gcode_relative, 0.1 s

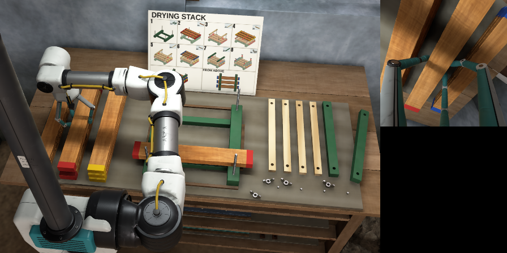R 539 185 70, 0 0 -100, -1 100 0, 48, tips 0 -47 199, 16 15 196, -17 14 196. Base. Camera -348 -327 1302, 59 7 -81, 10 -99 -1

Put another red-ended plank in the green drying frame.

G91 G1 X-0.2 Y-8.3 Z20.3 A-0.4 B-0.3 C3.6 S33.0
